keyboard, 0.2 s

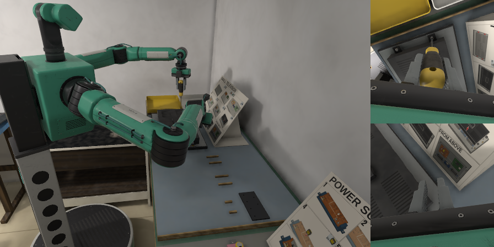R 105 546 1088, 24 70 67, 94 0 -34, 18. L -14 482 1470, 2 100 0, 94 -1 -33, 33. Base. Camera 684, 1 45 89, 100 -3 0

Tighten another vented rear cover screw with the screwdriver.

L> d2 f1 w1 e26 x33
